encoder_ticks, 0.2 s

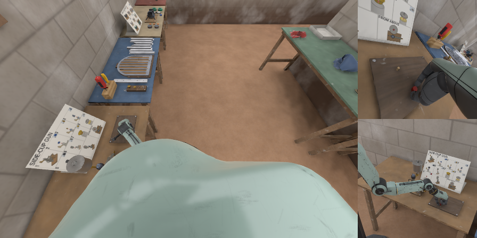R joints -22 12 76 -6 -52 10, 623 227 30, 0 0 -100, 97 25 0, 7, tips 20 38 149, 21 76 150, 8 52 90, -13 48 80. Torso joints 819. Base. Camera 92 -24 942, 46 -18 -87, -36 -93 0
1793,2189,2917,1980,1454,2159,7,20,38,149,21,76,150,8,52,90,-13,48,80,819,0,0,2048

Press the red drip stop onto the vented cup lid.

1793,2189,2917,1980,1454,2159,0,20,43,149,22,71,150,8,52,90,-13,48,80,819,0,0,2048
